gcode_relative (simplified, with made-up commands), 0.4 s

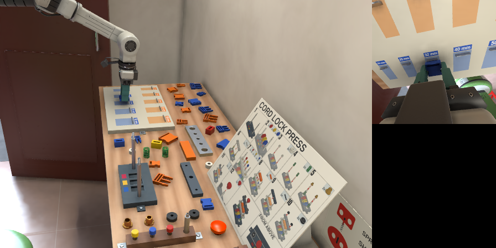R 630 370 49, -9 0 -100, -1 -100 0, 37. Base. Camera 492 -1038 681, 25 85 -47, 97 -25 6

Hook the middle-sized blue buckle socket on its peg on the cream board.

G91 G1 X1.1 Y0.5 Z-7.1 A0.0 B0.0 C0.0 S32.0
